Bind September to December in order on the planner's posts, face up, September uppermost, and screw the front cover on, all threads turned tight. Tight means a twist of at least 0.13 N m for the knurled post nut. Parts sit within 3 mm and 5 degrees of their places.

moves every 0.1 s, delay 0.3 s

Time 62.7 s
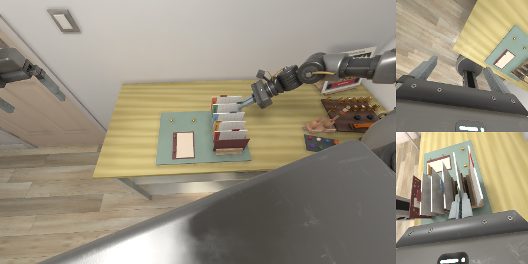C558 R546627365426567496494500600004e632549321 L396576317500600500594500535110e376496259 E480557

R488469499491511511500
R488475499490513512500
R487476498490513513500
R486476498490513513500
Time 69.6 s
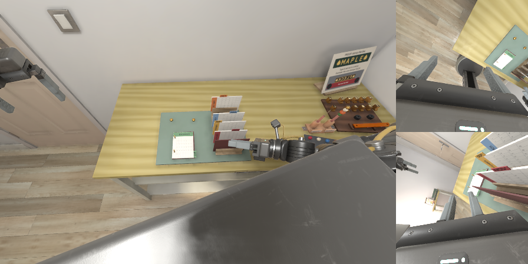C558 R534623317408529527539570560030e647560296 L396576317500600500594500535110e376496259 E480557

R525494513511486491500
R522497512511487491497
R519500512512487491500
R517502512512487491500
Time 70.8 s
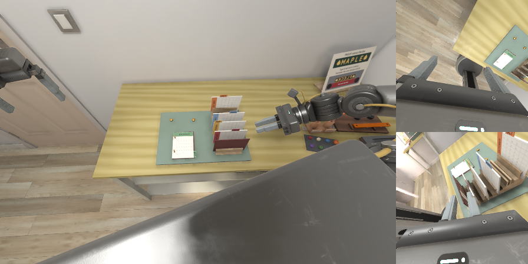C558 R558623332417556499512519597024e650547291 L396576317500600500594500535110e376496259 E480557

R496515507509491494500
R492513503
R492508500501499499500
hold
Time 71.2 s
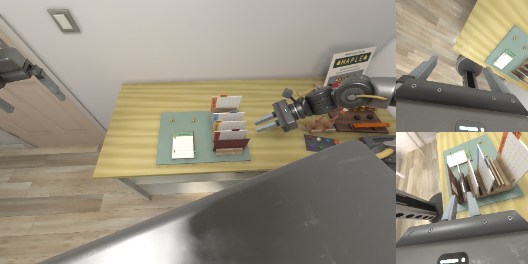C558 R560628336424565496497502600024e648552296 L396576317500600500594500535110e376496259 E480557

hold
R500500500
hold
R497503500
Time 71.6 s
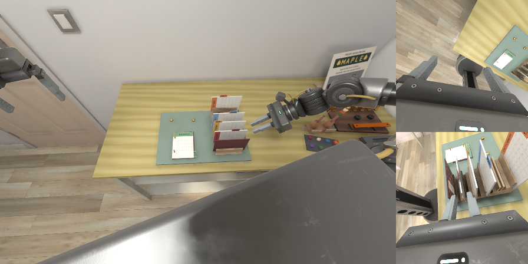C558 R557631336425567496494500600024e647554298 L396576317500600500594500535110e376496259 E480557

R492508500501500499500
R487513499
R483516499
R483515499
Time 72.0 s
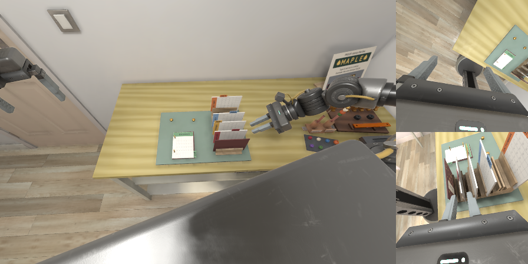C558 R556632336426567496495500600024e647555299 L396576317500600500594500535110e376496259 E480557

R485513499
R490508499
hold
hold
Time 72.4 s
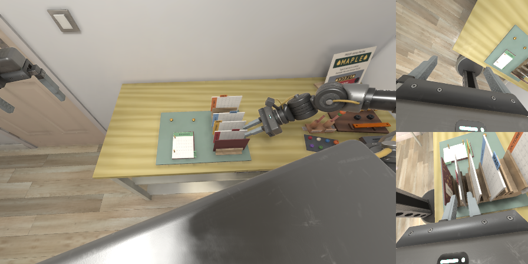C558 R549638336426567496494499600024e644561303 L396576317500600500594500535110e376496259 E480557

R500500500
R500500500500500500476
hold
hold
hold
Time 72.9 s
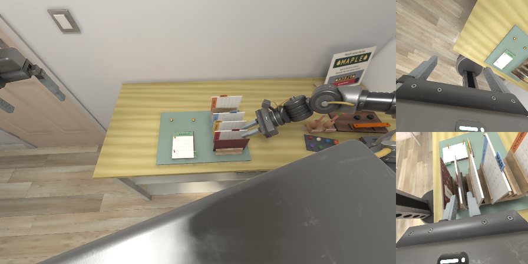C558 R548639336426567496495499600024e643562303 L396576317500600500594500535110e376496259 E480557

hold
hold
hold
hold
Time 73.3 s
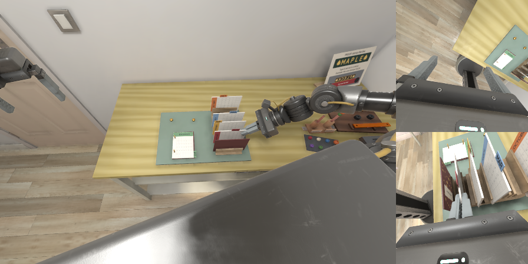C558 R548639336426567496495499600004e643562303 L396576317500600500594500535110e376496259 E480557

R500489500
R500477500
R497465500499502502500
R493461499497504505500
R488465498494508509500
R484472498492511512500
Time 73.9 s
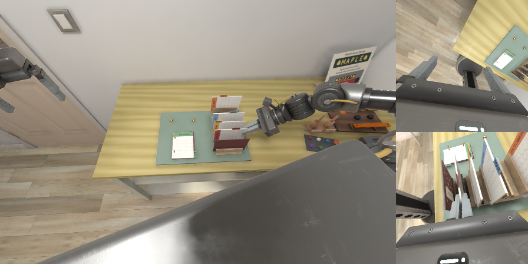C558 R548633336426567497495499600004e645558302 L396576317500600500594500535110e376496259 E480557

R482476498491513513500
R482478498490513513500
R482479498490513513500
R482482497491513513500
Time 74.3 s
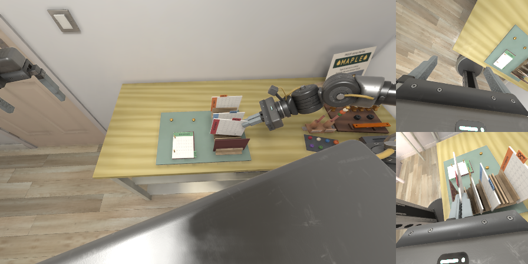C558 R543620335418557501506508599004e647555299 L396576317500600500594500535110e376496259 E480557

R481485496491513513500
R481489495490513512500
R480493494490514511500
R479496493489514511500
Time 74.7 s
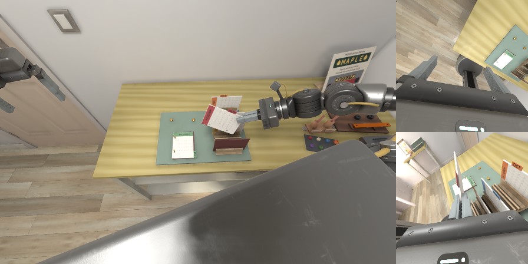C558 R536613334410543509521523595004e647555298 L396576317500600500594500535110e376496259 E480557

R479500492489514511500
R479503491489514510500e490525511
R479507490489514510500
R478509489489514509500
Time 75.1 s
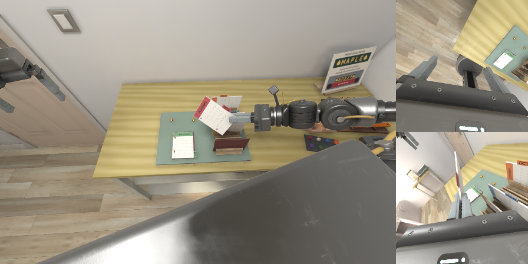C558 R528610332407531521533541585004e645561300 L396576317500600500594500535110e376496259 E480557

R478512488489514509500
R478512489489513509500
R483509491491510507500
R489506494494507505500e490534490
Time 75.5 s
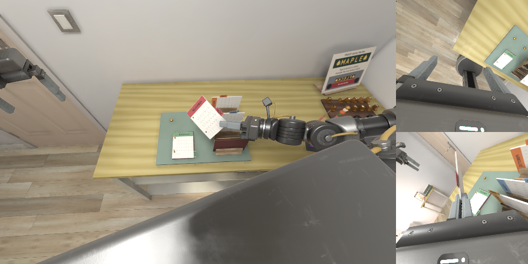C558 R519613328409523535542558570004e640576304 L396576317500600500594500535110e376496259 E480557

R490504494496505504500e495536475
R492504495497505503500e498541459
R494503496497505503500e497540453
R495504497496505503500e494539452
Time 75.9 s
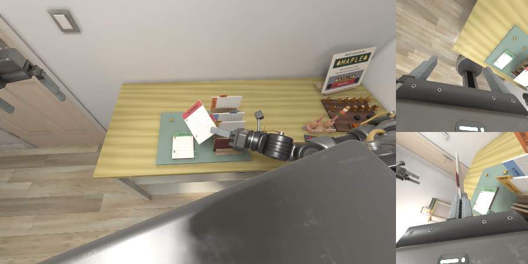C558 R513617325412520544544569557004e635592300 L396576317500600500594500535110e376496259 E480557

R490507495493508505500e481549445
R484510492490512507500e468556442
R480512489489514509500e458554443
R479513489489514509500e454546446
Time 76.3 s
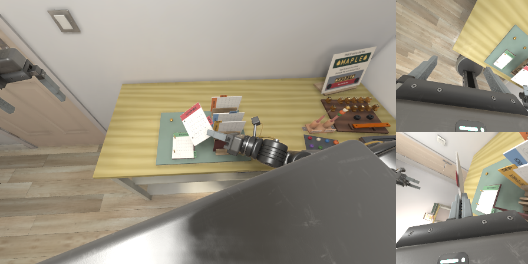C558 R510618323415519549545574550004e631609280 L396576317500600500594500535110e376496259 E480557

R478517492488513510500e453538451
R478522496487512511500
R478529501487510512500
R479534505487508512500
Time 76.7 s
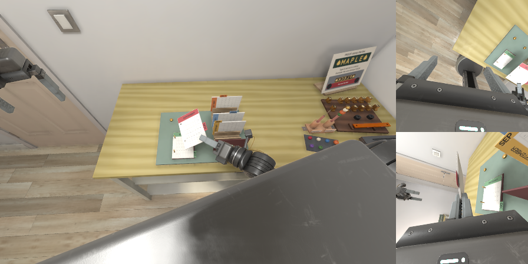C558 R502623319423517561543586529004e614628259 L396576317500600500594500535110e376496259 E480557

R482536507489506510500
R486533507492504508500
R492527505495502505500
R497521502
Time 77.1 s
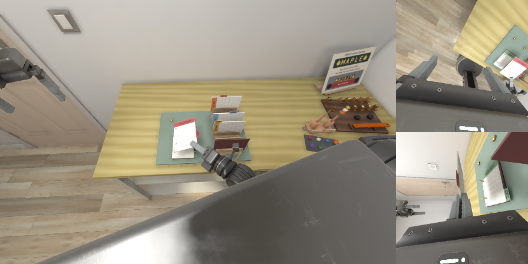C558 R494635320429517568530595508004e601635251 L396576317500600500594500535110e376496259 E480557

R500512500
hold
hold
hold
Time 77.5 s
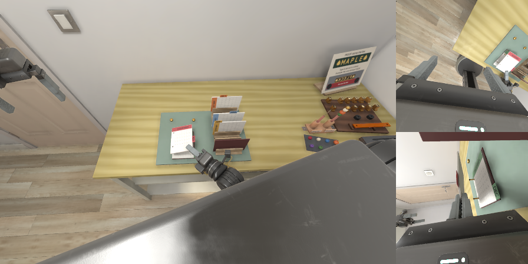C558 R491646321430517569525597501004e599636251 L396576317500600500594500535110e376496259 E480557

R500504500
R501509500
R501511500500500501500
R500510500
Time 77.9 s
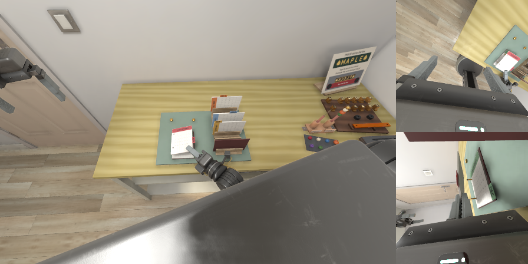C558 R491646321430517569525597501004e599636251 L396576317500600500594500535110e376496259 E480557

R500509500
R500508500
hold
hold
